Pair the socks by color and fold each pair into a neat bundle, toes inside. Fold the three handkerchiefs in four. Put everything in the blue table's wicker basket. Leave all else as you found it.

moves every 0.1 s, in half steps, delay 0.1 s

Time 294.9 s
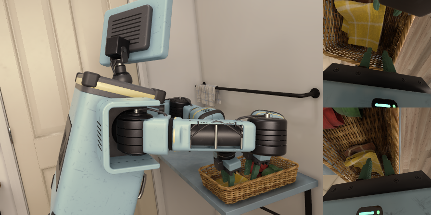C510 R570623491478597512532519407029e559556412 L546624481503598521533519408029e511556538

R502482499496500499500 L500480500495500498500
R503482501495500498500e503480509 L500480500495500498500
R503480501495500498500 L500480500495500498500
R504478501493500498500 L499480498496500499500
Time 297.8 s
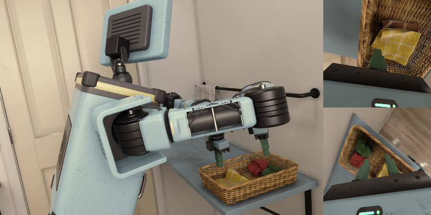C510 R589598490525596511461520410042e559538409 L544620513503599511534509406000e501555571

R509490501514530485500 L500518511
R510490503516528484500 L500516506
R508490506519526483503 L499516504
R508490504522524484500 L499518504
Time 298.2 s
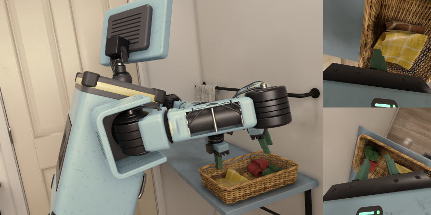C510 R591596491539590516446537424043e559538406 L544624515503599511534509406000e500557572

R508490504522522484503 L499518503
R508490506524520483500 L499516503
R508490506526520483500e499506484 L501516502
R508490504524522483500 L501516502
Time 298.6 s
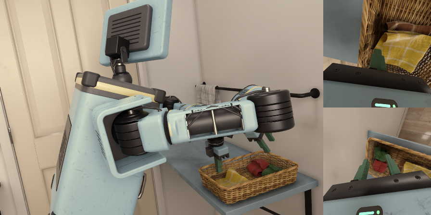C510 R593594492554581524441556442046e558539402 L544628516503599511534509406000e500559572

R508490504523522481500 L501516502
R506492504523522481503 L501516502
R506492504524522483500 L500518500e501502497
R506492504522520484500 L500516500
